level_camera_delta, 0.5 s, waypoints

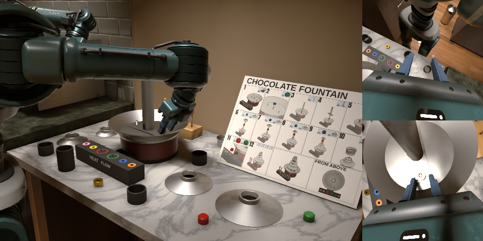R -47 382 1034, -39 84 37, 69 0 72, 32. L -383 200 1050, -29 71 -65, -91 0 41, 46. Base. Camera 487, 0 32 95, 100 -1 0

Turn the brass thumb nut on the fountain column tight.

R483500504500500500500 L500500501500500500500 B500500500
